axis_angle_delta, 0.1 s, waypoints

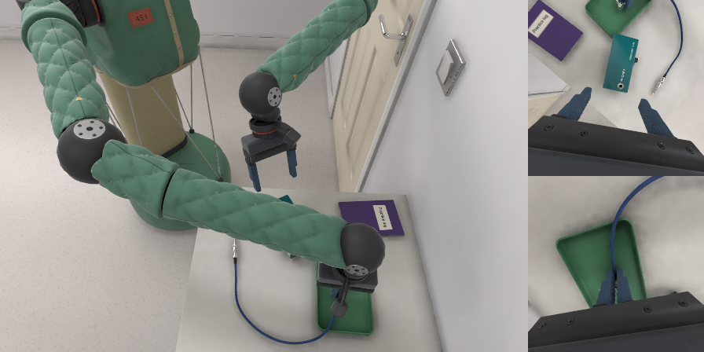R 1035 -140 29, 0 0 -100, -77 -64 0, 6. L 773 -86 134, 36 -10 -93, -26 -96 0, 84. Camera 1129 -456 808, -44 42 -79, 67 74 1

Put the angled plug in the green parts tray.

right position: -0.1 0.0 -1.0; rotation: -0.11 0.74 0.66 0.8; gripper: 0.0
left position: 0.0 0.0 0.0; rotation: -0.86 -0.51 0.00 0.1
